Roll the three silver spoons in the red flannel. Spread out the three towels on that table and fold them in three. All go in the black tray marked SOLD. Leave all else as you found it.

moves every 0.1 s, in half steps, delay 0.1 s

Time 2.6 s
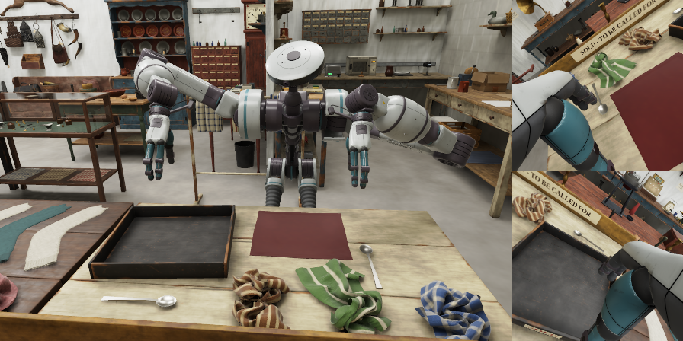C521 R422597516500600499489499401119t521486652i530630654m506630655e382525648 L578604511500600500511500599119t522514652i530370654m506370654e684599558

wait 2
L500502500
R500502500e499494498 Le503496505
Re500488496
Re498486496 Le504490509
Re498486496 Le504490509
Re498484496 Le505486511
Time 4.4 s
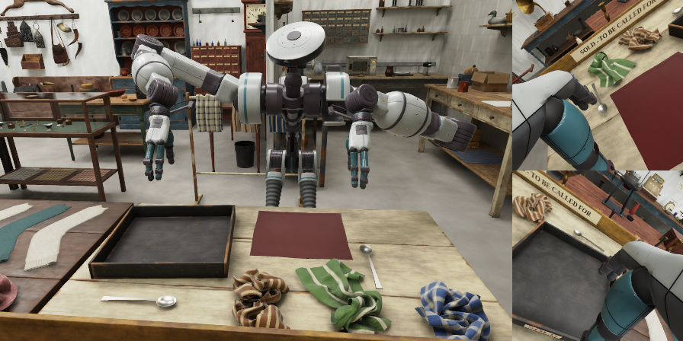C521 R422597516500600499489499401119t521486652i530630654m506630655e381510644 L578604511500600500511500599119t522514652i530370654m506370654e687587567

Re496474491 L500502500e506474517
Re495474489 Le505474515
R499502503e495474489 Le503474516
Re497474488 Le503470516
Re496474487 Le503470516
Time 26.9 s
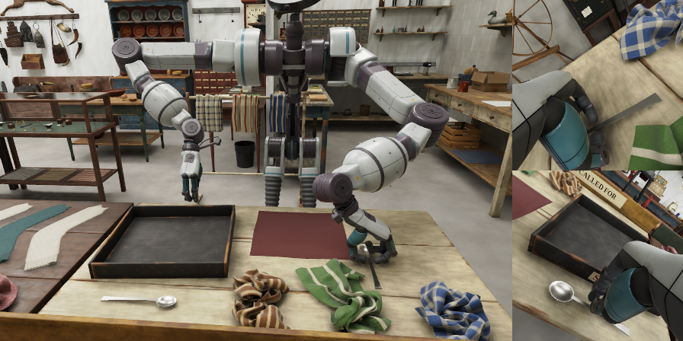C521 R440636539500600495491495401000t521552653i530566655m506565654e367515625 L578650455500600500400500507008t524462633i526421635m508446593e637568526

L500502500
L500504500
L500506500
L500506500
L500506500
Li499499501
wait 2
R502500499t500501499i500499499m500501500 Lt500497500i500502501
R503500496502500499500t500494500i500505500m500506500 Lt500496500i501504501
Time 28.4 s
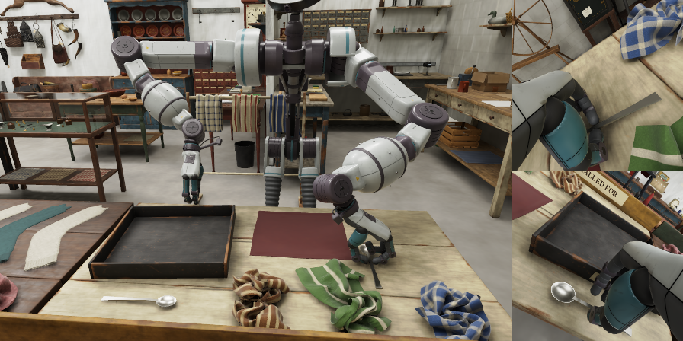C521 R441636539500600497490497401021t520538653i530579655m506578655e368513621 L578650455500600500400500507000t524457633i527428635m508446593e637568526

R502502499503500501500 Lt500497500i500504501
R501504497t501501500i499499500 Lt500500499i499500500
R501508497500500500500 Lt500498498i500501499m500500497
R502512499 Lm500501496
R502514499 Lt500497499i500502500
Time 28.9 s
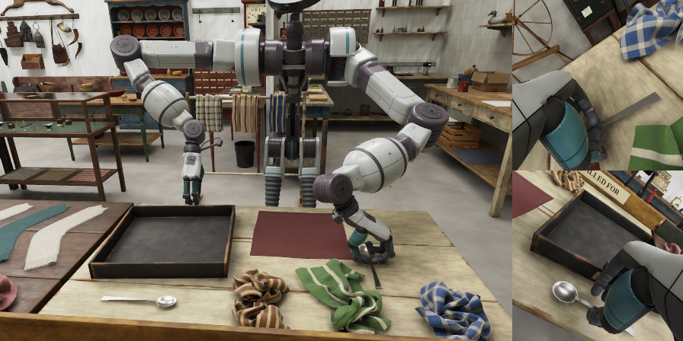C521 R441638539500600498489498401020t521538653i530578655m506578655e368513617 L578651455500600500400500507000t524456632i527430634m508446591e637568526

R500514500 Lm500500496
R500516500 Lm500500496
R500514500 Lm500500496
R500512500 Lm500500496
R499510498 Lm500500496
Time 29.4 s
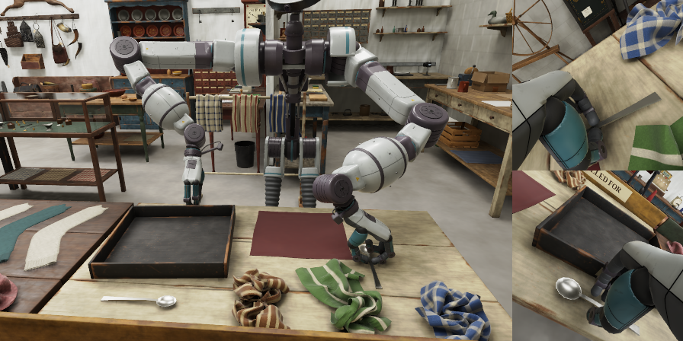C521 R442642539500600498490498401020t521538653i529578655m506578655e369514614 L578650455500600500400500507000t524455632i527430634m508446585e637568526

R500508500
R500506500 Li500502499m500499498
R500506500
hold
R501504497
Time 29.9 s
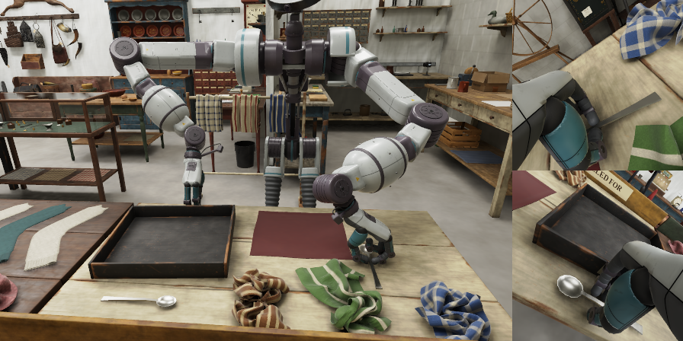C521 R442644539500600498490498401020t521538653i529578655m506578655e369515612 L578651455500600500400500507000t524455632i527430634m508445581e637568526

R501504497
R500504500
hold
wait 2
Rt500503500i500497500m500496500 L500492500
R499504498t500504500i500495500m500495500 L500482500
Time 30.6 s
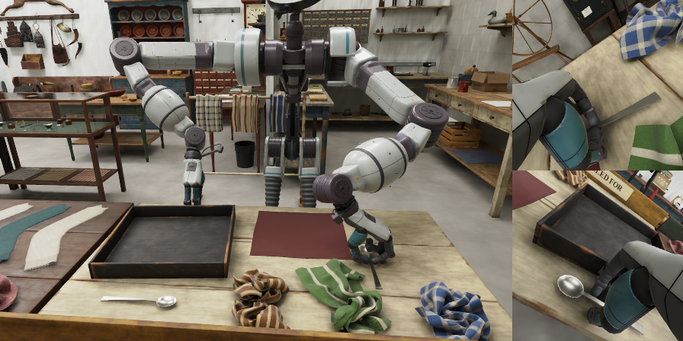C521 R442644539500600498490498401019t521538653i529578655m506578655e369515611 L578651455500600500400500507000t524455632i527430634m508445581e637568526

Rt500505500m500495500 L499476498i500502500e506484495
Rt500506500i500495500m500495500 L497476499
Rt500506500i500495500m500495500 L497476499
Rt500507500i500495500m500495500 L500480500t501497499i501503499
Rt501508499i500495500m500494500 L500482500
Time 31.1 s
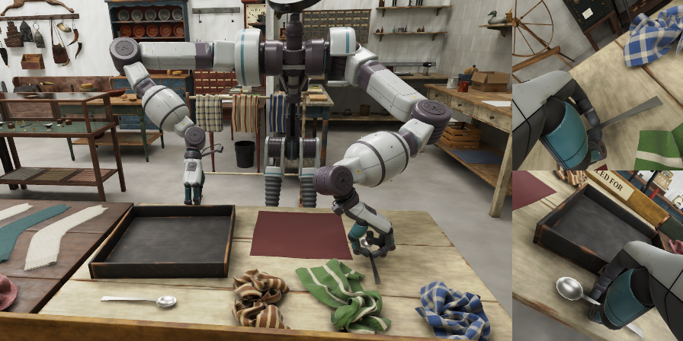C521 R442644539500600499490499401010t521541654i529571655m506571655e369514611 L578645455500600500400500507000t524455632i527431635m508445581e638565525

Rt501508499i500494500m500495500 L499484498
Rt501505499i500499500m500499500 L499486498i500503499
Rt501508498i500497499m500499499 L499490498t500497499
Rt501509497i500497498m500499498 L500494500
Rt501511497i500495498m500497498 L500496500
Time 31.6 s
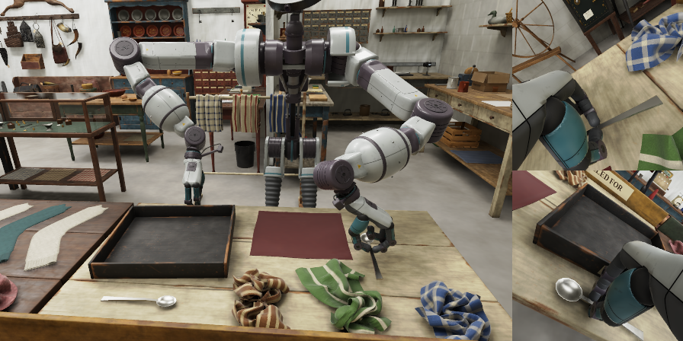C521 R442644539500600499490499401003t521544654i529567655m506567655e369514611 L578641455500600500400500507000t524455633i527431635m508445581e639564525

hold
hold
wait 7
R499502498 L494500505500506500500
R499498498 L486498513500514500500
R498494501 L483496519500520500500
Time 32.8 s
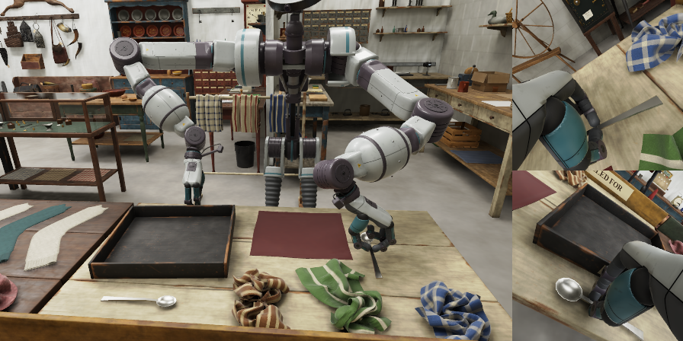C521 R442644539500600499490499401001t521546654i530567655m505566654e369515611 L578640456500600500400500508000t524455633i527431635m508445581e640564525

R498490501 L482496522500522500500e512488503
R500488500 L479498526500524500500
R501488502m500499500 L476496527500524500500
R499488503 L477500531503526501500
R500486500 L476496529501528502500
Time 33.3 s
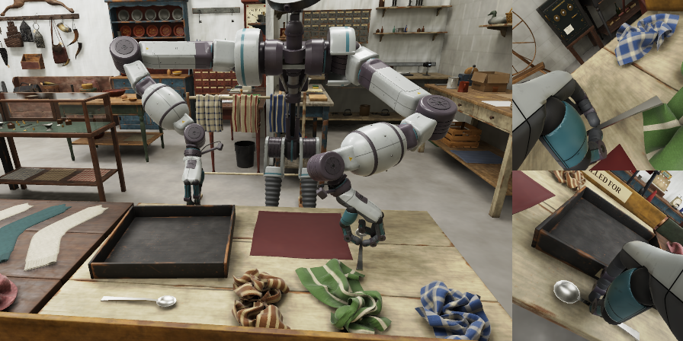C521 R442641539500600498490498401000t521551653i530565654m506564653e369514614 L573639462500600500404500529000t524455633i527431635m508445581e643562526

R500486500 L475494530500530500500
R501486502 L474496533500530500500e512488501
R500488500 L471498532500530500500
R500492500t500502500i500499500m500501501 L473498531500530500500
R500494500 L474498533501530502500
